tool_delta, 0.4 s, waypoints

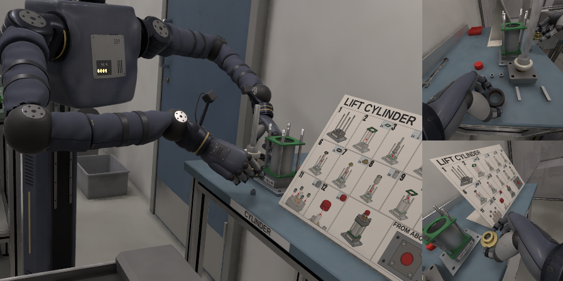R 131 363 1080, 58 61 53, 67 0 -74, 24, tips 15 20 125, 16 72 125, 6 45 63, -10 43 56, -22 41 51. L 183 412 1386, -34 87 -36, -73 0 68, 27, tips 16 -18 125, 15 -76 125, 6 -45 64, -10 -41 58, -22 -41 53. Base. Camera 427, 2 26 97, 100 -9 0

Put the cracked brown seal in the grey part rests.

R501501500500499500485t502513498i501487497m500500500r500500500l501500501 L500500501500500500504t500503500i500497500m500500500r500501500l501501500 B500500500
